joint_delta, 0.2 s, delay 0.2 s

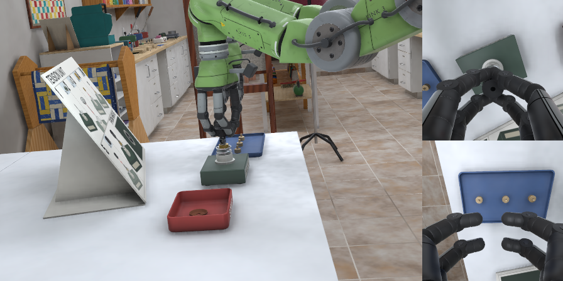R joints 23 -4 72 41 125 141 12, 503 -382 1022, 0 0 -100, 0 100 0, 21, tips 19 -19 131, 18 18 130, -18 19 131, -18 -18 131. L joints -37 24 32 54 123 144 46, 502 -122 1010, 0 1 -100, 41 91 0, 0, tips 20 1 145, 18 -6 146, -18 -2 145, -18 5 146. Torso joints 819. Base. Camera 356 984 1262, 15 -96 -24, -99 -13 -10

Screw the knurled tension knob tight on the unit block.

R500500500500500500501501t500500500i500500501m500500500r500500500 L500472580428531457024500t499494497i500511494m500510495r500488494 B500500500
